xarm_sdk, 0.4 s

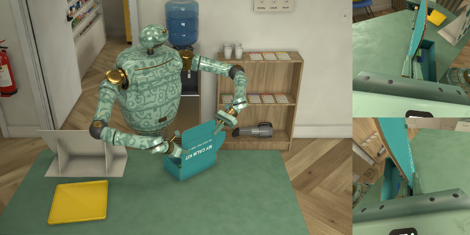R 499 -101 953, 0 84 -54, 100 0 -1, 8. L 504 81 992, -1 -83 -55, -100 0 0, 2. Base. Camera 1693 -1036 2002, -70 52 -49, 60 80 -3
right.set_servo_cartesian([498.8, -101.4, 953.5, -179.0, -57.6, 89.2])
right.set_gripper_position(64)
left.set_servo_cartesian([504.1, 80.9, 991.7, 179.6, -56.3, -90.0])
left.set_gripper_position(18)
base.move(0.0, 0.0, 0.0)

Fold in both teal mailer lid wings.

right.set_servo_cartesian([499.6, -101.3, 952.9, -178.7, -57.6, 88.2])
right.set_gripper_position(36)
left.set_servo_cartesian([504.1, 83.8, 993.6, 180.0, -56.3, -90.3])
left.set_gripper_position(157)
